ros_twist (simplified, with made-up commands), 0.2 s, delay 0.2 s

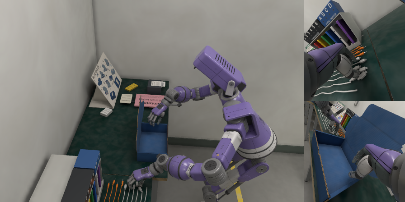R 498 -82 890, 18 17 -97, 68 69 25, 32, tips 15 23 125, 21 70 125, 4 71 126, -13 71 121. L 581 345 806, 27 8 -96, -92 -26 -28, 33, tips 15 -24 124, 21 -72 126, 4 -72 126, -12 -72 122. Base. Camera 479 1323 2065, 3 -82 -58, -100 -6 4

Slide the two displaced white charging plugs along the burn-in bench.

right_twist: {linear: {x: 0.000, y: 0.000, z: 0.000}, angular: {x: 0.00, y: 0.00, z: 0.00}}
right_gripper: {position: 0.032}
right_thumb: {thumb_x: 0.000, thumb_y: 0.000, thumb_z: 0.000}
right_index: {index_x: 0.000, index_y: 0.000, index_z: 0.000}
right_middle: {middle_x: 0.000, middle_y: 0.000, middle_z: 0.000}
right_ring: {ring_x: 0.000, ring_y: 0.000, ring_z: 0.000}
left_twist: {linear: {x: -0.032, y: -0.002, z: 0.000}, angular: {x: 0.00, y: 0.00, z: 0.00}}
left_gripper: {position: 0.037}
left_thumb: {thumb_x: -0.002, thumb_y: 0.006, thumb_z: 0.001}
left_index: {index_x: 0.000, index_y: 0.000, index_z: 0.000}
left_middle: {middle_x: 0.000, middle_y: 0.000, middle_z: 0.000}
left_ring: {ring_x: 0.000, ring_y: 0.000, ring_z: 0.000}
cmd_vel: {linear: {x: 0.000, y: 0.000}, angular: {z: 0.00}}
